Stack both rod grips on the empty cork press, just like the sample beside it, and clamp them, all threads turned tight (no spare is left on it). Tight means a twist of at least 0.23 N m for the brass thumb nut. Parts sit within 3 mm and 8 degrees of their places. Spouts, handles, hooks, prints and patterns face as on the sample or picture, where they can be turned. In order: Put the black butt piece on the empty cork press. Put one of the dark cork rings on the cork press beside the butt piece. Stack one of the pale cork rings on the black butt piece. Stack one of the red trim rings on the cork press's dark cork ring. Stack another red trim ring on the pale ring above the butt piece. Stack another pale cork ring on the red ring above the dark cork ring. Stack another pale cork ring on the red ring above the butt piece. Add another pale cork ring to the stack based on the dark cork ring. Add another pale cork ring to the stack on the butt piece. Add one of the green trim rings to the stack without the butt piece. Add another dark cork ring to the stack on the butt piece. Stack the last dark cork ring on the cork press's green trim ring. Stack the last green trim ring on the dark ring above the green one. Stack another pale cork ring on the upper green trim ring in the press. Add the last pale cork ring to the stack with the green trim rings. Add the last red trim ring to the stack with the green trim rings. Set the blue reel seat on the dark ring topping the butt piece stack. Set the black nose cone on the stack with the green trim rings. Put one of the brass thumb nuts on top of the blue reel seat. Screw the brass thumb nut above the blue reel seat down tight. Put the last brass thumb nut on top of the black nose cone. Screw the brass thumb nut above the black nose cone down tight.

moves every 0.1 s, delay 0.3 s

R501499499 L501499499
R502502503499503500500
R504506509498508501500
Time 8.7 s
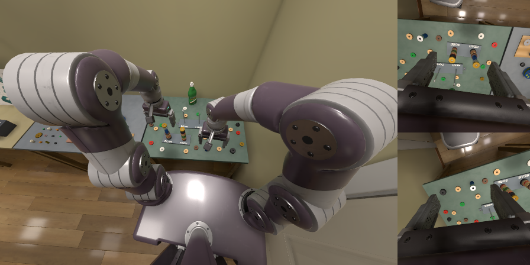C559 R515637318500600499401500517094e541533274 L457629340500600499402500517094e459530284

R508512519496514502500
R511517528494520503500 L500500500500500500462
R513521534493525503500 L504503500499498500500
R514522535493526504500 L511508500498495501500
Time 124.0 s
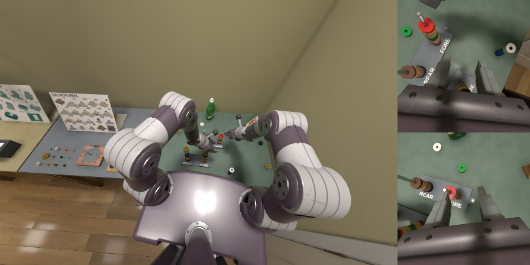C559 R554686363479582553593500536050e562578302 L529690333555582513522500402047e489575311

R552520503500511499500 L536513458500511499500
R552521504500512499500 L530511466500509499500
R551521504500512499500 L521507476500506499500
R551522504500512499500 L510503487
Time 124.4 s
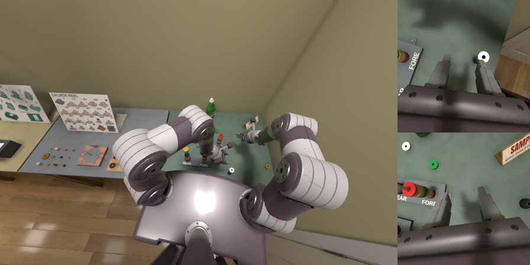C559 R575694364486582556597501523050e574585304 L546696316556582505508500400047e501581302

R550521504501512499500
R549521503501511499500
R547519503500511499500
R538515502500509499500
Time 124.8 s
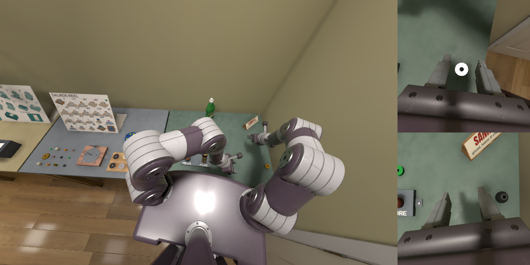C559 R596704366495582557600501507050e584596306 L553699308557582501501501400047e504584298

R527510501500506499500
R513505500500504499500
R504500500
hold
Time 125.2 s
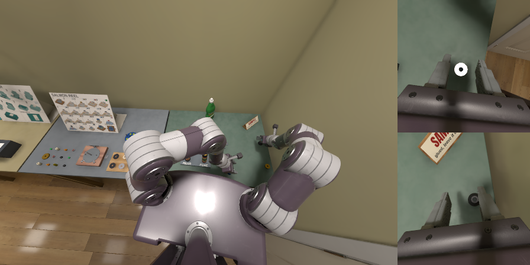C559 R614712367503582557600501494050e592604307 L553699308557582501501500400047e504584298

hold
hold
hold
hold
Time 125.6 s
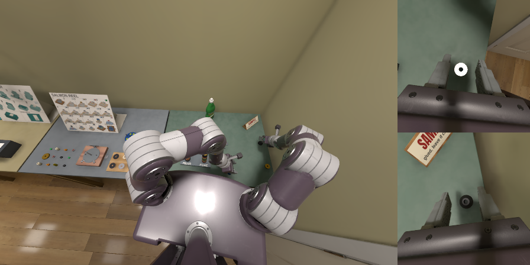C559 R616712368505582557600500491050e592605307 L553699308557582501501500400047e504584298

R498499500
hold
hold
hold
L499507500
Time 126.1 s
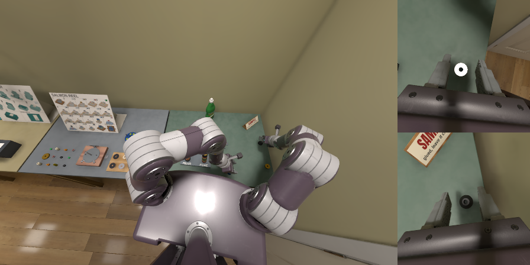C559 R616712368505582557600500491050e592605307 L553699308557582501501500400047e504584298

L499516500
L499522500
L499523499
L499520499500500500500
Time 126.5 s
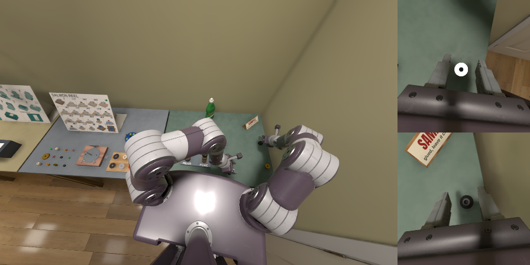C559 R616712368505582557600500491050e592605307 L553702308557582501501500400047e505587299

L498514499
L498507499
L498504499
hold
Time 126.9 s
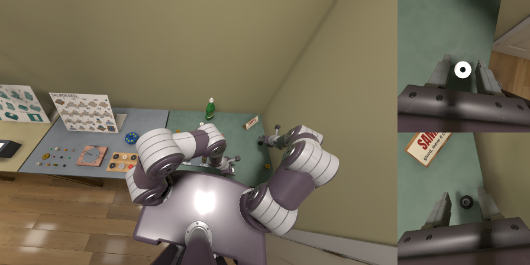C559 R616712368505582557600500491050e592605307 L553711308557582500501500400047e507595300

hold
L499499499500500500478
hold
hold
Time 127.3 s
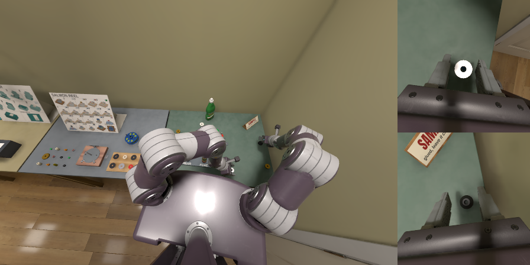C559 R616712368505582557600500491050e592605307 L553712308557582500501500400047e507596300

hold
L499498500
L499490500500500500495
L497481502
L488472509
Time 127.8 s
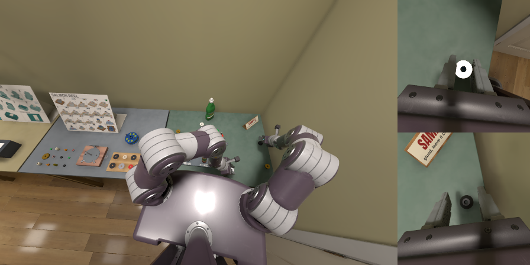C559 R616712368505582557600500491050e592605307 L553711308557582500501500400029e507596300

L479468517
L472467524
L469468528
L468468529500500501500
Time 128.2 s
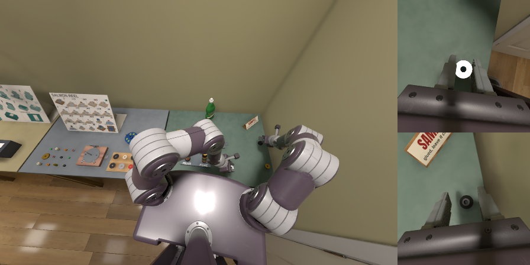C559 R616712368505582557600500491050e592605307 L548701312557582500501500400029e502586302

L468469529
L469469529
L468469529500500501500
L468469528
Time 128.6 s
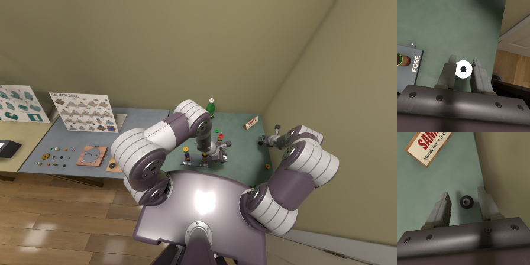C559 R616712368505582557600500491050e592605307 L536688323557582500501500400029e491573309

L468469529500500501500
L468471530
L468474532500500501500
L469477536500500502500
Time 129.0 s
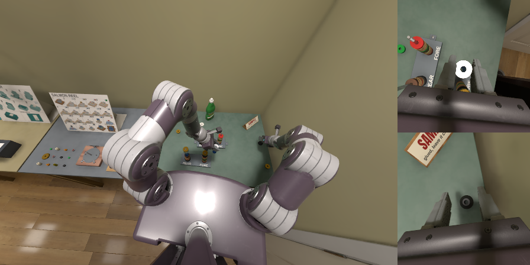C559 R616712368505582557600500491050e592605307 L522673337556583500501500400029e480562314

L471481540
L474486543
L477491542
L482495534
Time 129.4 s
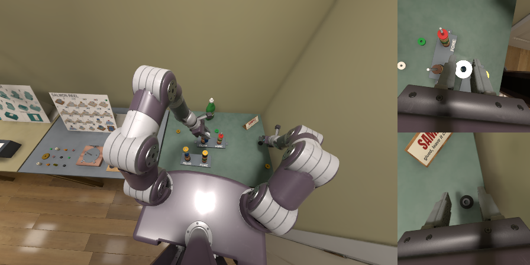C559 R616712368505582557600500491050e592605307 L511665350555583500501499400029e470555319

L488497524501500501500
L494498512
hold
L499499499
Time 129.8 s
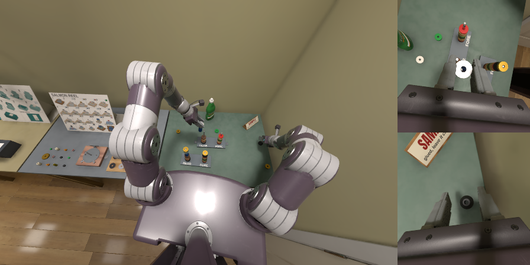C559 R617712368505582557600500491050e593605306 L503663364555584500500499400029e466557324

hold
L500500499
L506500499
L513500498
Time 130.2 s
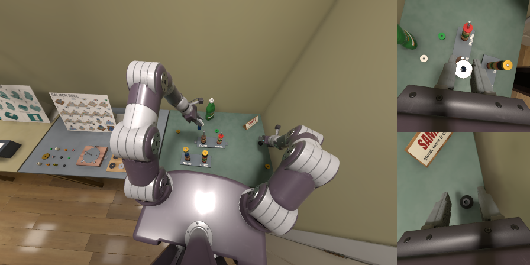C559 R616712368505582557600500491050e592605307 L503663365554584500501500400029e465557325

L516500498
L516501498
L511502498
L505503499
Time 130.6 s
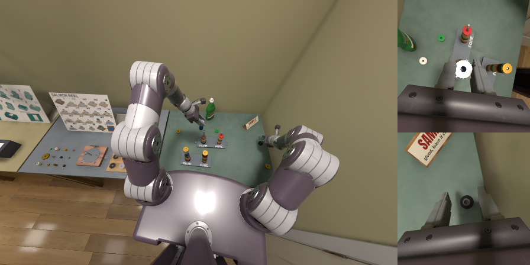C559 R616712368505582557600500491050e592605307 L508663365554584500500500400029e468558325

L501503499
L500504499
L499505499
L499506499
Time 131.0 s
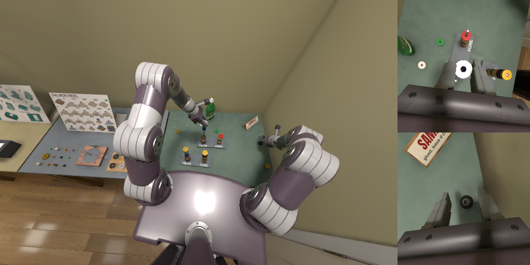C559 R616712368505582557600500491050e592605307 L511665365554584500500500400029e470559326

hold
hold
hold
hold
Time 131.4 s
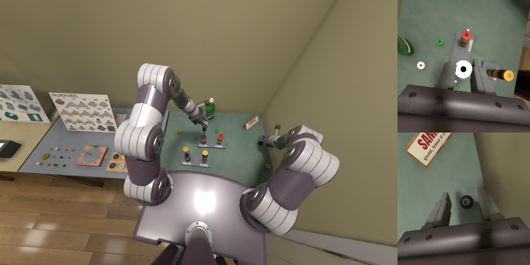C559 R616712368505582557600500491050e592605307 L511667365554584500500500400029e471561327

hold
L499504499
L500509499
L500511499
L500509499
L499505499
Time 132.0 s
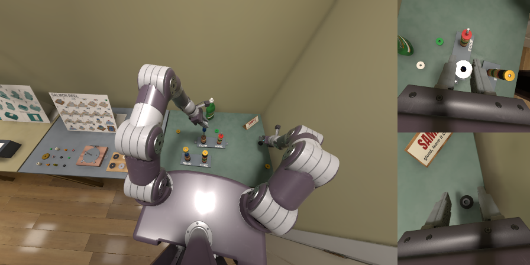C559 R616712368505582557600500491050e592605307 L511669365554584500500500400029e471562328

hold
hold
hold
R499507499 L498510499500500498500
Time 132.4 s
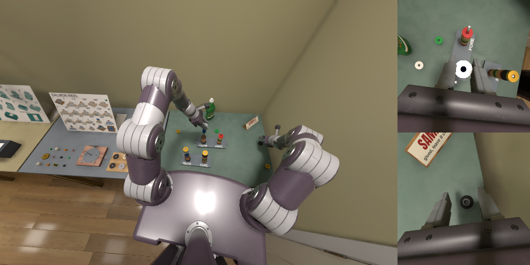C559 R616712368505582557600500491050e592605307 L511672365554584500500500400029e471564329

R499517499 L496522499500500496500
R499524499 L496532499
R499525500 L498534500
R499521499 L499526499
R499514498 L499516498
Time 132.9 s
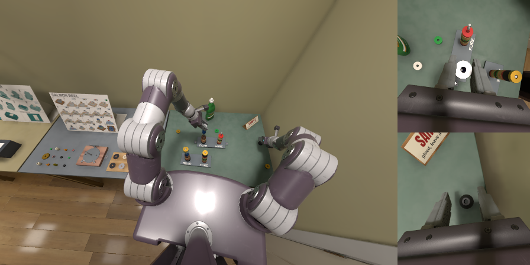C559 R616717368505582557600500491050e593611307 L511678365557582500500500400028e470571333

R500507498 L499508498
R500503499 L499504498
L499501499
hold
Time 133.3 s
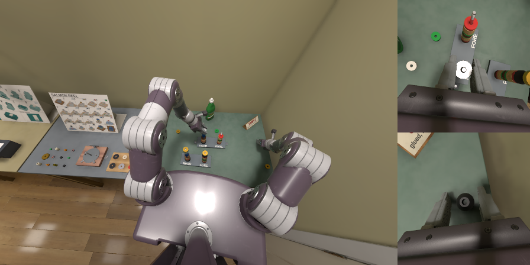C559 R616726367505582557600500491050e593618307 L510688365557582500500500400028e471578335

hold
R499498499500500500479 L499499499500500500515
hold
hold
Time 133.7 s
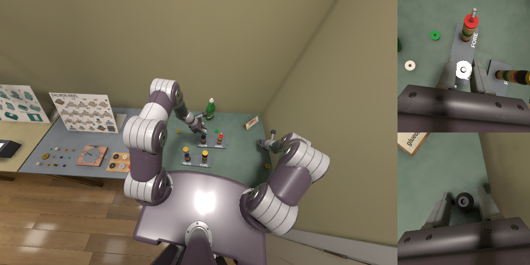C559 R616726367505582557600500491050e593618307 L510689365557582500501500400028e471578335

hold
R499498499 L499497499
R498490499501499499496 L497489499
R494480499 L495480499500499500507
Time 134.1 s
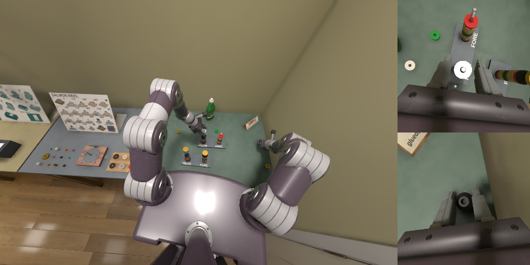C559 R616726368505582557600500491032e593618307 L510689365557582500501500400043e471578335

R480473498500496500500 L488475498500497502500
R463472496499493500500 L481478498500494504500
R452472496499491500500 L473495503499489507500
R448475496499490501500 L467514509499486510500
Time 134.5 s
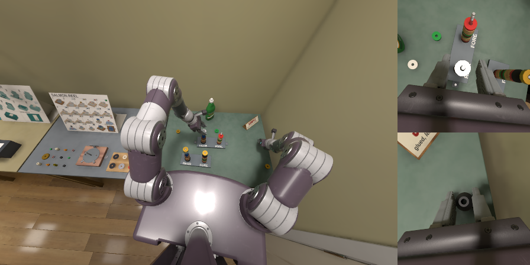C559 R613720367504582558600500494032e590612306 L508682364556583501502500400050e469572332

R447477496499490501500 L465526515498485512500
R447477496498489501500 L465529518497485512500
R447477495498489501500 L464529519497484513500
R447476495499489500500 L464529519497484513500
